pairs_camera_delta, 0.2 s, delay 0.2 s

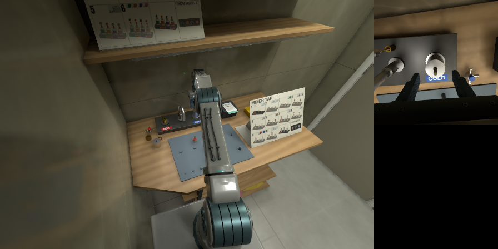R 68 -129 1013, 0 70 72, 95 -22 21, 62. Base. Head -17 46. Camera 772, 0 -70 -72

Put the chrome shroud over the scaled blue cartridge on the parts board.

position x=-1 y=+4 z=+5 rotation rx=-0.1 ry=+0.2 rz=+0.5 | base forward=+0 left=+0 turn_left=+0.0
